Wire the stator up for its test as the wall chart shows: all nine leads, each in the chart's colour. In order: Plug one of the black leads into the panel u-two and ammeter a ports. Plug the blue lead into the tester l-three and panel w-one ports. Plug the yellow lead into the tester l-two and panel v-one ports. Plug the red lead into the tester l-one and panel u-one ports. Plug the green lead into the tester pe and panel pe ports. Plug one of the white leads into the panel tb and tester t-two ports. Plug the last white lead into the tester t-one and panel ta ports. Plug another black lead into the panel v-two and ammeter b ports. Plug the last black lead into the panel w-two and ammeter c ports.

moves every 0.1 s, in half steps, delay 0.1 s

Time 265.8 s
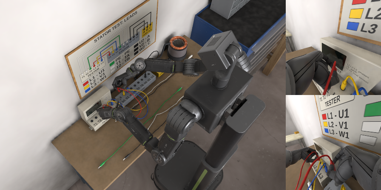C558 R465847476482570431403499525001t518530590i515549593m505538553r492536547l481535542e570814492 L443860454480569569596500528002t515471590i515452592m506462552r491464547l482465542e527836375

Rt499522483i505478482 L501516502
L503514500e492498496
L503510500e488496494
L503508500
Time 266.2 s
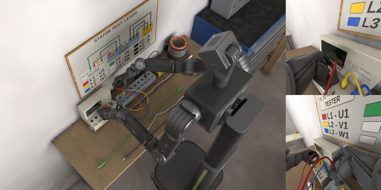C558 R465847476482570431403499525001t514530590i515549593m505538553r492536547l481535542e570814492 L443863454479569569596500528002t515471590i515452592m506462552r491464547l482465542e527836375

hold
Rt505519486
hold
hold
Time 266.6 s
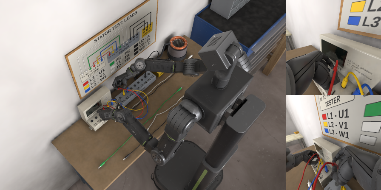C558 R465847476482570431403499525000t509532588i516548592m505538553r492536547l481535542e570814492 L443864454479569569596500528002t516471590i515452592m506462552r491464547l482465542e526835375

hold
L504504502
Rt508519488i504480484 L502504506t501487493i503513492
L501506507
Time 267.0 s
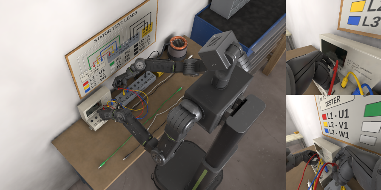C558 R465847476482570431403499525000t508532588i516548592m505538553r492536547l481535542e570814492 L443864454479569569596500528002t515471590i515452592m506462552r491464547l482465542e526835375

L502510506t500487494
L502510503i502512493
Rt509519488
hold
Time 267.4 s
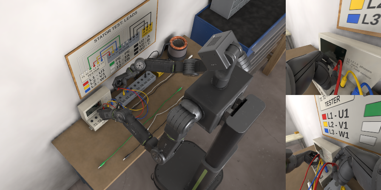C558 R465847476482570431403499525000t508532588i516548592m505538553r492536547l481535542e570814492 L443865455479569569596500528001t515471590i517452592m506462552r491464547l482465542e526835376

hold
hold
hold
Rt510519488i504480483 L501500502t501493497i499508495
L501498502t500499500i500501500
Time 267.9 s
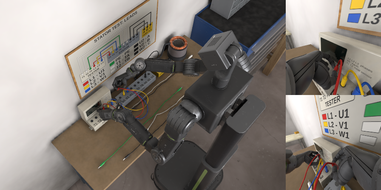C558 R465847476482570431403499525000t509532588i516548592m505538553r492536547l481535542e570814492 L443866455480569569596500528001t515471590i518452592m506462552r491464547l482465542e526836376

Lt500501500i500499500
L503498500t500502500i501498500
Lt500503500i500497500
Lt500503500i500497500
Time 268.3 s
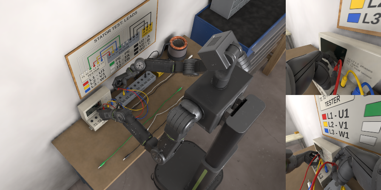C558 R465847476482570431403499525000t510532588i516548592m505538553r492536547l481535542e570814492 L443866455480569569596500528002t514471590i518452592m506462552r491464547l482465542e526836376

Lt500504500i500495500m500500502r500501501l500501501
Rt510520488 Lt500502500i498496500m500501505l501502502
Lr500502505l500501503
Li497500499m500500505r500501503l500501503
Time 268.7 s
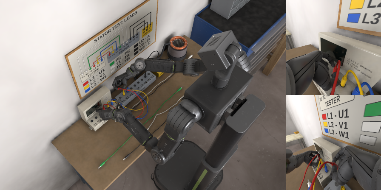C558 R465847476482570431403499525000t510531588i516548592m505538553r492536547l481535542e570814492 L443865455480569569596500528009t514476590i518446592m506463554r492465548l482466543e526836376

Lm500500505r500501506l500501505
hold
Lm500500503
Lr500500502
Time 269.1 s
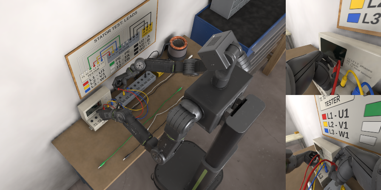C558 R465847476482570431403499525000t514530589i516548592m505538553r492536547l481535542e570814492 L443865455480569569596500528008t514476590i515446591m506463561r492466554l482467548e526836376

Ll500500501
hold
L500494503
L499490506
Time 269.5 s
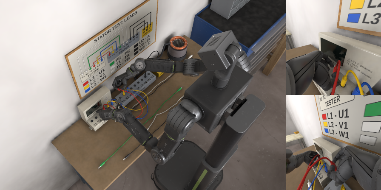C558 R465847476482570431403499525000t516530589i516548592m505538553r492536547l481535542e570814492 L443865455480569569596500528008t514476590i515446591m506463562r492466555l482468550e526836376

L499490506
hold
L503496500
hold
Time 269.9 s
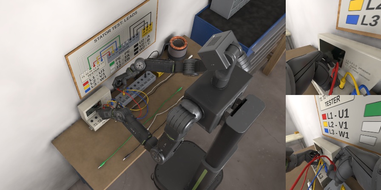C558 R465847476482570431403499525000t518530590i516548591m505538553r492536547l481535542e570814492 L442864456480569569596500528009t514476590i515446591m506463562r492466555l482468550e526835376

hold
hold
hold
Lt500495500i500505500
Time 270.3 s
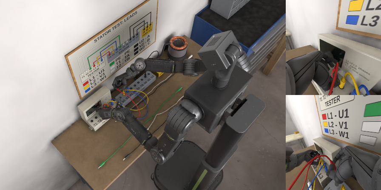C558 R465847476482570431403499525000t518530590i516548591m505538553r492536547l481535542e570814492 L443864456480569569596500528009t514476590i515446591m506463562r492466555l482468550e526835376

hold
hold
Lt501500500i500505500
Lt501498498i501505498
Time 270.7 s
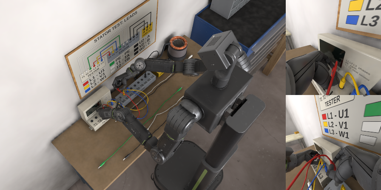C558 R465847476482570431403499525000t519530590i516548592m505538553r492536547l481535542e570814492 L443864456480569569596500528003t514472590i515450592m506463562r492466555l482468550e526835376

Lt502488493i503513492m500500498r500500498l501499498
Lt503479486i505518485m500500497
Lt503478485i505519484r500500497
Lt503476484i505521483m500500497l501500498
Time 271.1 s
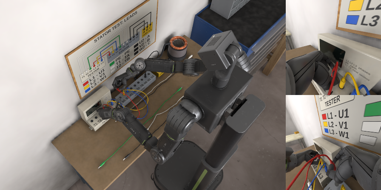C558 R465847476482570431403499525000t519530590i516548592m505538553r492536547l481535542e570814492 L442864456480570569596500528002t515472590i515452591m506463561r492466555l482467549e526835376

Lr500500498
Lm500500497r500500498l500500498
Lr500500498l500500498
hold
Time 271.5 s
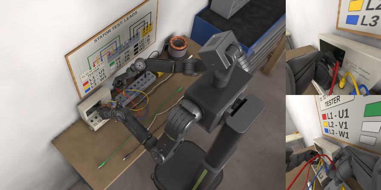C558 R465847476482570431403499525000t519530590i516548592m505538553r492536547l481535542e570814492 L443864456480569569596500528002t515471591i516452592m506463556r492466551l482467546e526835376

Rt500520487i505480483 Li505522482m500500498r500500498l500500498
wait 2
Lm500499498r500499498l500499499
L503500500500502500500
L503502500
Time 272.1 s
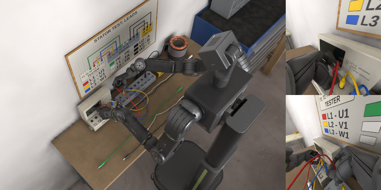C558 R465847476482570431403499525000t519530590i515548591m505538553r492536547l481535542e570814492 L443864456480569569596500528002t515472591i516452592m506463554r492466549l482466544e526835376

L501506502
L501510502
L501512502
L501516502
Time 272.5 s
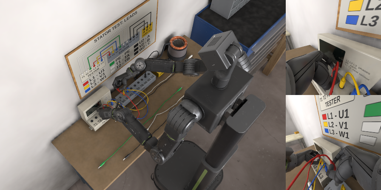C558 R466847476482570431403499525000t519530590i515548591m505538553r492536547l481535542e570814492 L443864456480569569596500527002t515472591i516452592m506462553r492466548l482466543e525835376

Rt499521486 L501518502r500499499l500499499
L501522502
L501522502
hold
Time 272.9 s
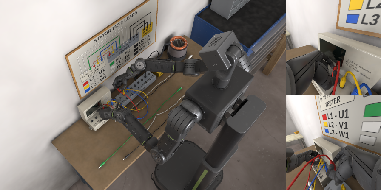C558 R466846476482570431403499525000t518530590i515548592m505538553r492536547l481535542e570813492 L443865455480569569596500527002t516472590i516452591m506462553r492465547l482465543e526835376

hold
hold
hold
Li505521485r499499500
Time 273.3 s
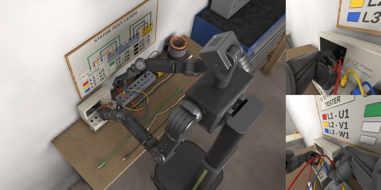C558 R466846476482570431403499525000t518530590i515548592m505538553r492536547l481535542e570813492 L443866455480569569596500528002t516472590i516453591m506462553r492465547l482465542e526835376

hold
L501508504t502480488i504517489
L500502503t501492496i502507496r501500500
L501496502t500501500i501500500r501501500
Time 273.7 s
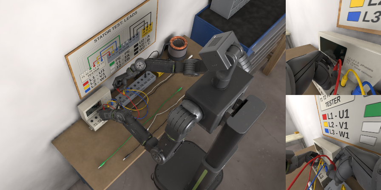C558 R466846476482570431403499525000t518530590i515548592m505538553r492536547l481535542e570813492 L443866455480569569596500528002t515472590i516453591m506462553r491464547l482465542e526835376

Rt498521486i505479482 Lt500502500i500499500
L503494500t500502500i499498500
Lt500503500i499497500
Lt500504500i499496500
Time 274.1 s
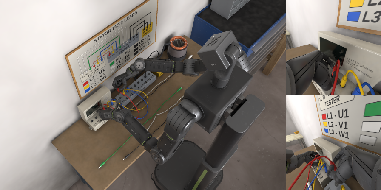C558 R465847476482570431403500525000t517530590i515548592m505538553r492536547l481535542e570814492 L442866455480570569596500527005t515474590i516451591m506462553r492465547l482465542e526835376

hold
Lt500501500i500497500m500501504r500500503l501502502
Lt500499500i500498500m500500505r500501503l500502504
Lm500500505r499501506l501502504
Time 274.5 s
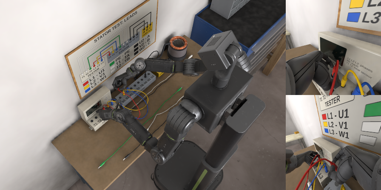C558 R465847476482570431403499525000t514530590i516548592m505538553r492536547l481535542e570814492 L443866455480569569596500527010t515477590i515448591m506462554r492465547l482465543e526835376

Lt499498500m500500505r499500504l500501504
Lr500500502l500500503
Rt507519488i505479481 Lm500501503r500500502l500500503
Li499499501r500501502
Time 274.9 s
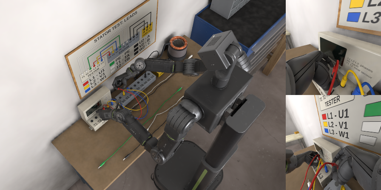C558 R465847476482570431403499525000t509532589i516548592m505538553r492536547l481535542e570814492 L443866455480570569596500528008t514475590i515446591m506463561r492466553l482467548e526835376

Lr500500502
L502494503m499500501
L502488506r500500501
L502488506
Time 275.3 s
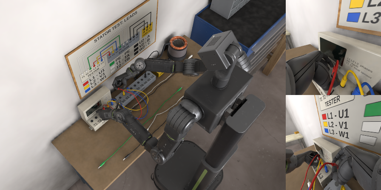C558 R465847476482570431403499525000t509532588i516548592m505538553r492536547l481535542e570814492 L443866455480570569596500528008t514475590i514446592m506463562r492466555l482467550e526835376

hold
Rt509519489
hold
L502498499
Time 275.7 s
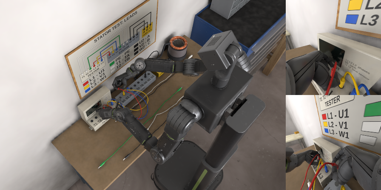C558 R465847476482570431403499525000t509532589i516548592m505538553r492536547l481535542e570814492 L443865456480570569596500528008t514475590i514445592m505463562r492466555l482467550e526835376

hold
Li500502500
Lt501496500i501505500
Rt510519489 Li501505500
Lt500496500i501506499
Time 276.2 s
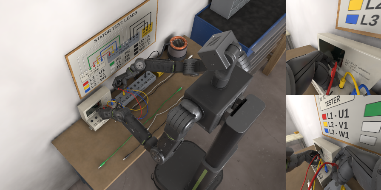C558 R465847476482570431403499525000t509532589i516548592m505538553r492536547l481535542e570814492 L442864456480570569596500528005t515473590i515448592m505463562r492466555l482467550e526835376

Lt500503500i501506500
Lt500501499i500502499
Lt501491495i502510494m500500498r500500499l500500499
Lt502480488i503516487m501500497r500500497l500500498
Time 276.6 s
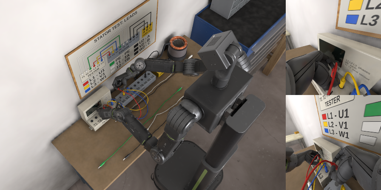C558 R465847476482570431403499525000t513531589i516548592m505538553r492536547l481535542e570814492 L442864456480570569596500528004t515474590i516452592m505463562r492466555l482467550e526835376

Lt503477486i504519485l501500498
Lm500500497l501499498
Lt504479488i504519486m500500497r500500498l501499498
Lt503483491i503517489r500500498
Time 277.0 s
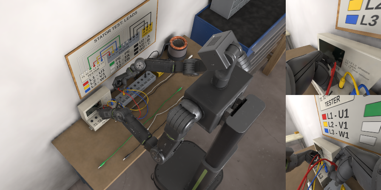C558 R465847476482570431403499525000t514530589i516548592m505538553r492536547l481535542e570814492 L443864456480569569596500527002t514472590i516452592m505463559r492466553l483467547e526835376

L502498499500498500500t502487494i502513493m500500497r500500498l500500498
Li503514492r500500498l500500498
Lt503485492i503515490m500500498r500500498
L503500500t502487494i502513492m500500498r500500498l500500498
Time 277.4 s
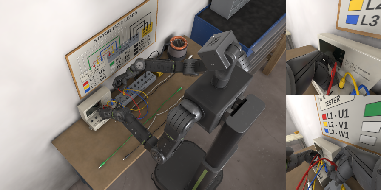C558 R465847476482570431403499525000t515530589i516548592m505538553r492536547l481535542e570814492 L442864456480569569596500528002t514472590i516453592m505463555r492466550l482466545e526836377

Lr500499498
Lm500499498l500499499
Lt503483492i504515490
Lt503481489i504518487r500499499
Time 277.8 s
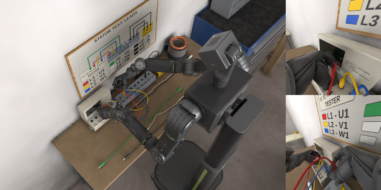C558 R465847476482570431403499525000t516530590i515547591m505538553r492536547l481535542e570814492 L443864456480569569596500528002t514472590i515453592m505463553r492466548l482466543e526836377

Ri505480482 Lt501490495i502510494
L503500498t500501500i500501500m500501501r500501500l500501500
L505500496498502501500i500499500r500501501
Lt500502500i499498500
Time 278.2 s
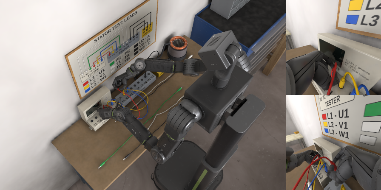C558 R465847476482570431403499525000t517530590i516547591m505538553r492536547l481535542e570814492 L443864456480569569596500528002t514472590i516453592m505462553r492465547l482465543e526836377

Lt500502500i500498500
Lt500503500i500497500
Lt500504500i499494499m500500503r500500502l500500502
Lt500501500i499495499m500500505r500499504l500501503
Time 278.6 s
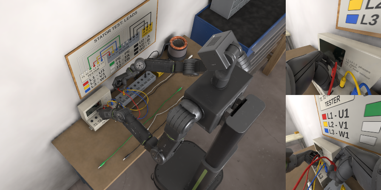C558 R465847476482570431403499525000t517530590i516547591m505538553r492536547l481535542e570814492 L443865455480570569596500527007t514476591i515449593m505463554r492466548l482466543e526836376

L503496500t501499500m500501506r500500504
L501494502503498500500m500500505l501501504
Li500501500m500500504
Li500501500r500500502l500499502
